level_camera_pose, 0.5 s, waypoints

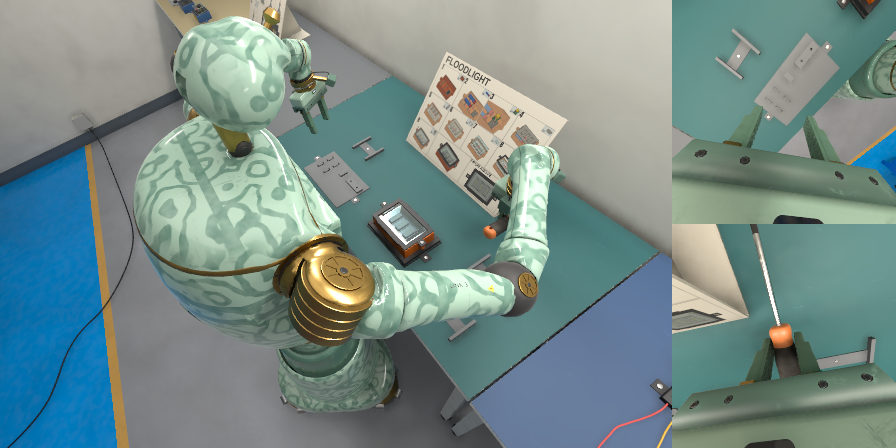R 310 774 506, 0 100 1, 50 1 -87, 29. L -167 651 847, 12 99 -7, -53 0 -85, 58. Base. Camera 855, -14 81 57, 98 18 0
R578694376500600501550501413029 L458663462512599493447500415058 B500500500

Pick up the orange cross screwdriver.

R556676382472596505492503400000 L481657440528592474432500426058
